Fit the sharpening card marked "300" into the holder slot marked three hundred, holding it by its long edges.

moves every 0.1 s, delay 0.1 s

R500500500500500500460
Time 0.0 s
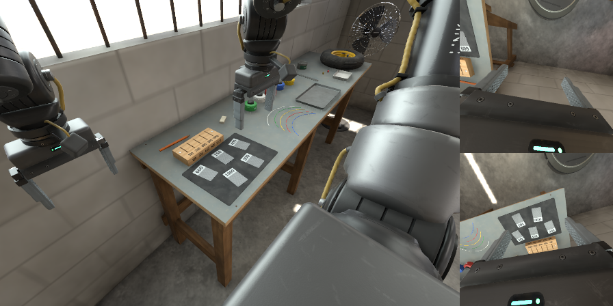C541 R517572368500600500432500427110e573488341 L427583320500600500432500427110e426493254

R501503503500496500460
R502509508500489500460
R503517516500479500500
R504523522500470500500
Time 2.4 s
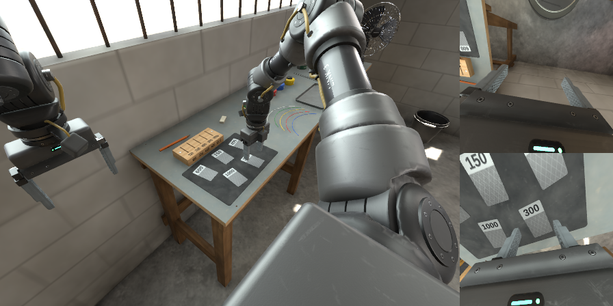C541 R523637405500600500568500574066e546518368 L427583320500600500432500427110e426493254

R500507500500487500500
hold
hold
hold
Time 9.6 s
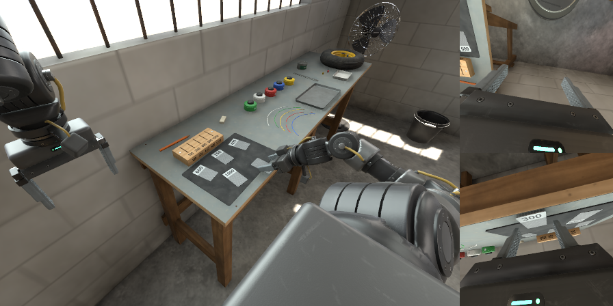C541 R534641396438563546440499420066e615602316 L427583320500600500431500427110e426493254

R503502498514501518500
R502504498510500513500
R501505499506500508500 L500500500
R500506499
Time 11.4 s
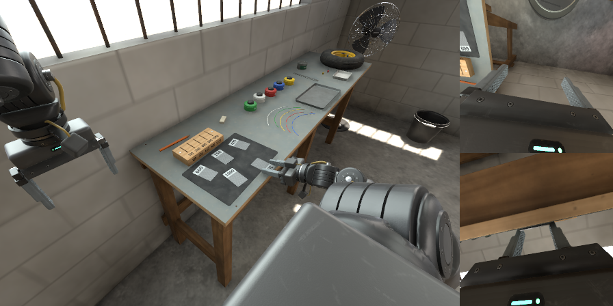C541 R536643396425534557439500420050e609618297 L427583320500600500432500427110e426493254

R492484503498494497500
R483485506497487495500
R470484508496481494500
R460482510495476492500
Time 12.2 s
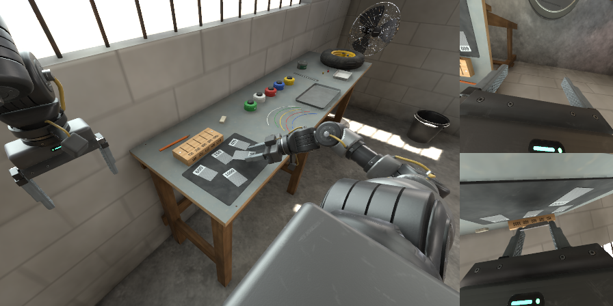C541 R515631400416550519477499403050e607596334 L427583320500600500432500427110e426493254

R475488505501487494500
R476488505501488494500
R477490506502490493500
R478490509503490493500
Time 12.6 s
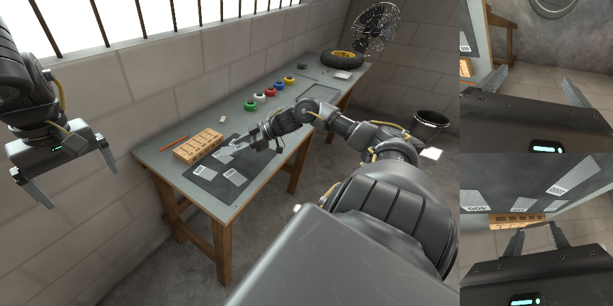C541 R503626402419558503497501400050e598583351 L427583320500600500432500427110e426493254

R479490509504490493500
R478489509505490493500
R475490509505490492500
R468491510507488490500
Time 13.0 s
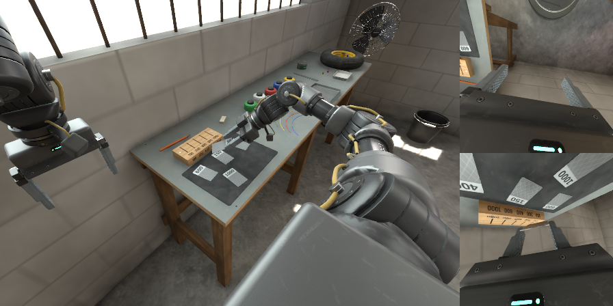C541 R495622406425566495511506401050e585580361 L427583320500600500432500427110e426493254

R462491510509486488500
R458491508510484486500e434475525
R457492506511483483500e433460522
R461494506513484481500e437453516
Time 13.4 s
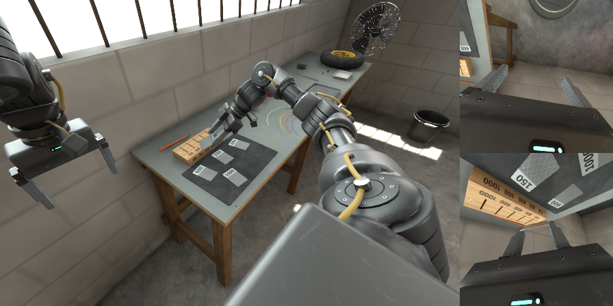C541 R481619409437577489531512406050e562575371 L427583320500600500432500427110e426493254

R467495505513485480500e438451509
R475497506513487478500e437454503
R481498508513488477500e437458498
R486500509514490476500e438465491
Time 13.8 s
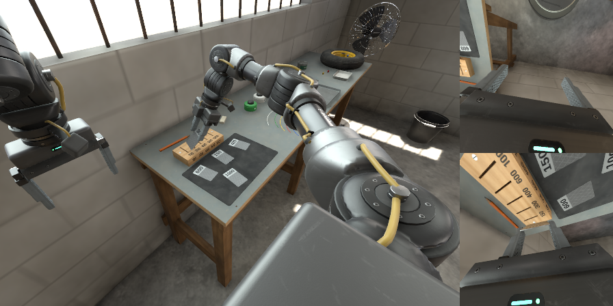C541 R468618412462592492554515417050e537556376 L427583320500600500432500427110e426493254

R489500509514491476500e436469485
R491501509514492475500e434477479
R491501508514492476500e432487474
R490502505513493478500e438497472
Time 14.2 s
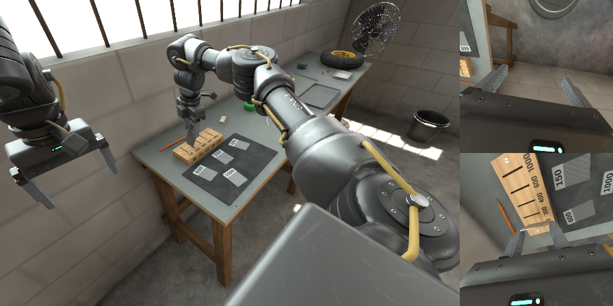C541 R464617416494600507569509428050e511544370 L427583320500600500432500427110e426493254

R489504502511494482500
R489505500509495486500
R491506498506496491500
R494504498503497495500
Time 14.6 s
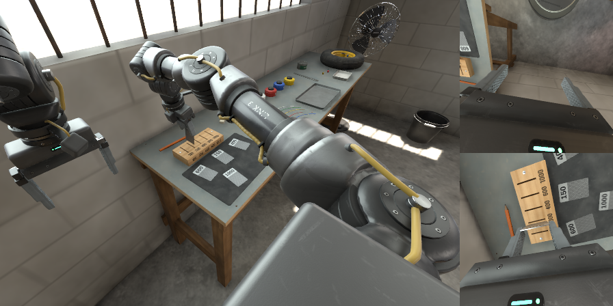C541 R460618418518596523576502435050e490544360 L427583320500600500432500427110e426493254

R498502499501499498500
hold
R500501499
hold
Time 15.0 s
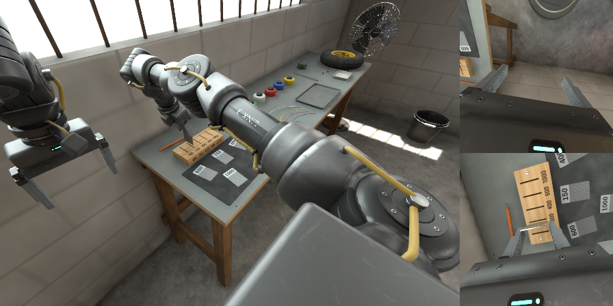C541 R458618417522594526577500437050e485546356 L427583320500600500432500427110e426493254

R500501500
R501502501
R502504502e503499503
R503504502e504499503
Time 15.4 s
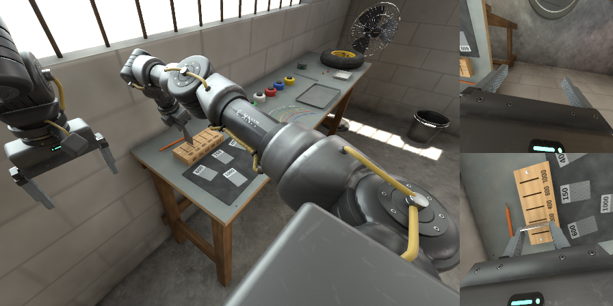C541 R459619418522594526577500437050e485547356 L427583320500600500432500427110e426493254

R502504502e502500502
R501505501e501502501
R500506500
R500506499
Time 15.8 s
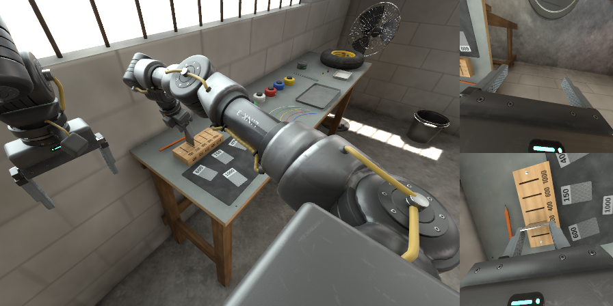C541 R459621418522594526577500437050e486547357 L427583320500600500432500427110e426493254

R499505499
R500505500
R500505500
R500506500
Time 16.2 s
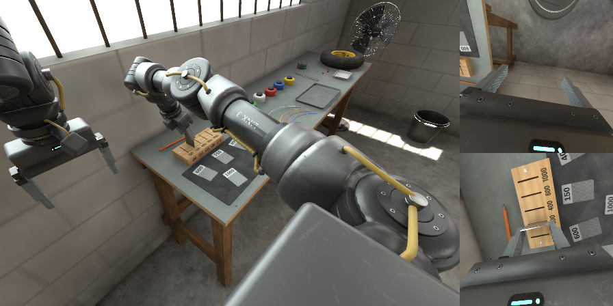C541 R459624418522594526577500437050e486548357 L427583320500600500432500427110e426493254

R500506500
R500506500
R500505499
R500505499
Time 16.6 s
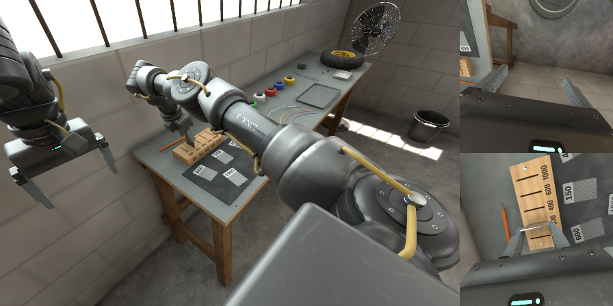C541 R459626418522594526577500436050e485550357 L427583320500600500432500427110e426493254

R500505500
R500506500
R500506500
R500506500
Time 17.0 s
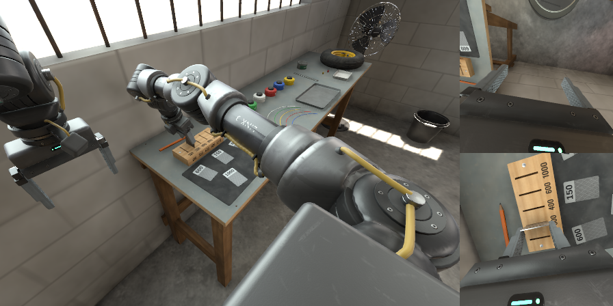C541 R459628418522594526577500436050e485551357 L427583320500600500432500427110e426493254

R500505500
R500507500
R500509500
R500501501
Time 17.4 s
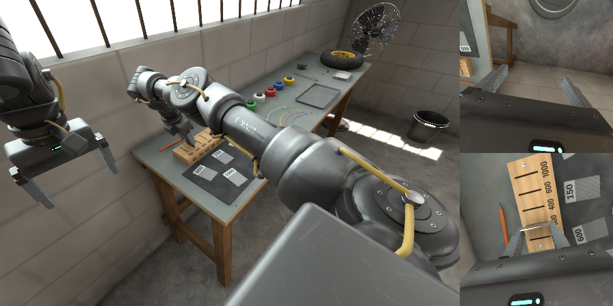C541 R459629419522594527577500436050e485553357 L427582320500600500432500427110e426493254

hold
hold
hold
hold
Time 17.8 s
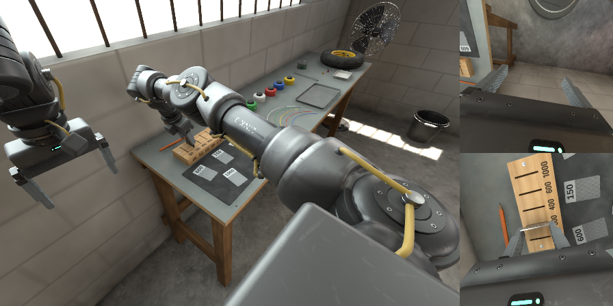C541 R459629418522594526577500437050e485552357 L427583320500600500432500427110e426493254

hold
R500501500500500500520
hold
hold
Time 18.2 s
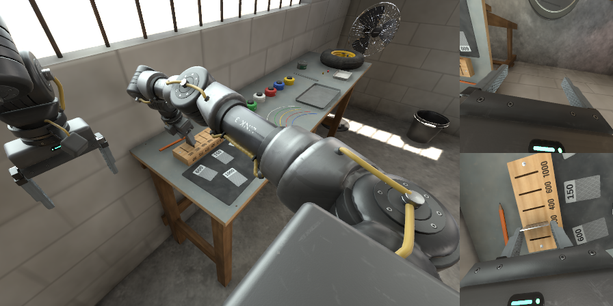C541 R459629418522594526577500437062e485552357 L427583320500600500432500427110e426493254

hold
R500497499
R500491499
R500481500
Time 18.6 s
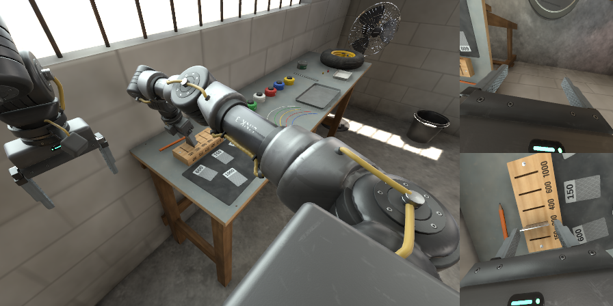C541 R459629418522594526577500437070e485552357 L427583320500600500432500427110e426493254

R500468500
R500459500
R500461499e499473496
R500471499e499478496
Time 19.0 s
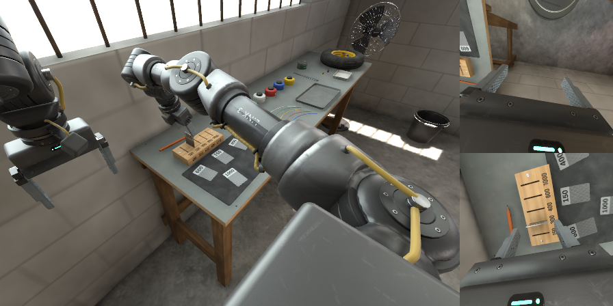C541 R459616418522594527577500437070e486545357 L427583320500600500432500427110e426493254

R501485499
R501495500
hold
hold
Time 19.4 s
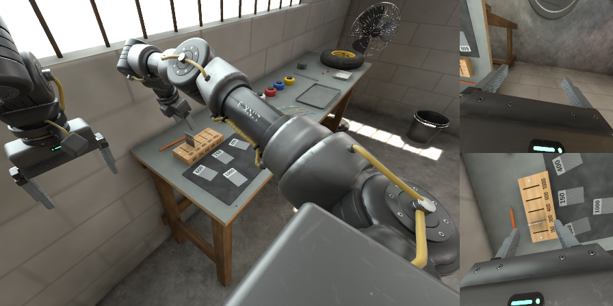C541 R459610418522594526577500437070e486539356 L427583320500600500432500427110e426493254

hold
hold
hold
hold
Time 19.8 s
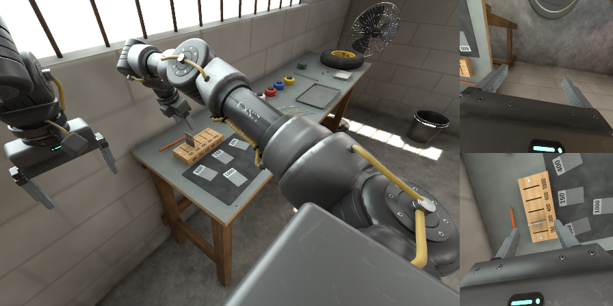C541 R459610418522594526577500437070e486539356 L427583320500600500432500427110e426493254

hold
hold
hold
hold
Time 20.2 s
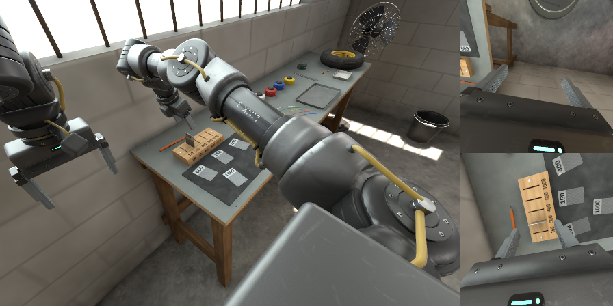C541 R459610418522594526577500437070e486539356 L427583320500600500432500427110e426493254

hold
hold
hold
hold
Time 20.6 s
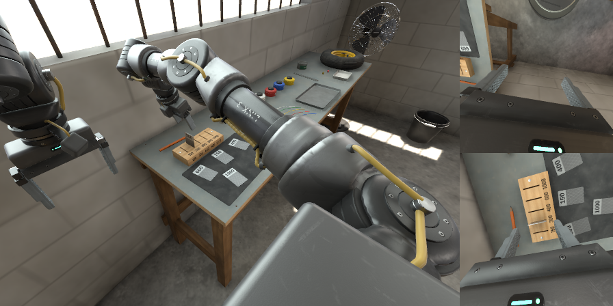C541 R459610418522594526577500437070e486539356 L427583320500600500432500427110e426493254

done
